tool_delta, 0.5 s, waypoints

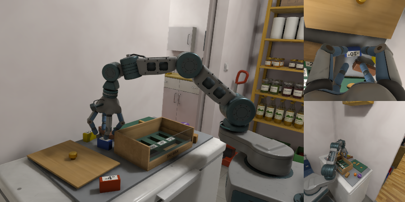R -175 376 891, -12 99 6, -31 -10 95, 57, tips 0 -38 157, 38 0 157, 0 38 157, -38 0 158. Base. Camera 465, 2 25 97, 100 -6 0

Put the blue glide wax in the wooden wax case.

R497496530500500500494t500505500i496500500m500495500r505500500 B500500500
